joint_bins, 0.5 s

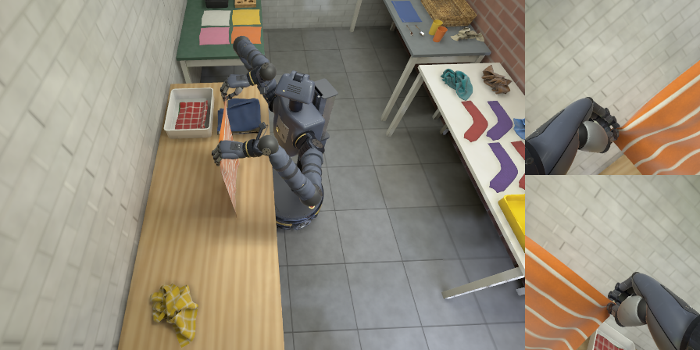R joints 155 18 -85 101 88 -112 90, 390 -52 525, 47 -16 -87, 82 -28 50, 0, tips 16 49 121, 22 57 125, 4 53 124, -13 51 122, -28 53 109. L joints 120 55 -61 89 96 -76 13, 529 247 525, 43 -25 -87, -75 44 -50, 0, tips 15 -46 122, 22 -58 126, 4 -53 124, -12 -50 122, -27 -52 110. Torso joints 587. Base. Camera 640 903 1423, -21 -48 -85, -91 41 -1

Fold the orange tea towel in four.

107 144 113 139 103 146 123 0 128 128 128 128 128 128 128 128 128 128 128 128 128 128 128 114 111 115 115 115 153 125 0 128 128 128 128 128 128 128 128 128 128 128 128 128 128 128 127 128 128 128
